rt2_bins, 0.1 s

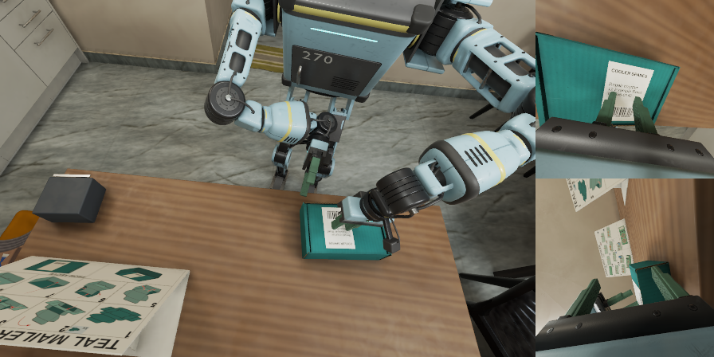R 480 13 896, 99 -2 -11, -11 -3 -99, 90. L 563 123 890, 7 -23 -97, 24 -94 24, 30. Base. Camera 815 -38 1497, -48 -9 -87, -26 96 4

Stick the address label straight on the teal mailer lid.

0 131 114 129 128 128 128 47 128 128 126 128 128 128 185 128 128 128
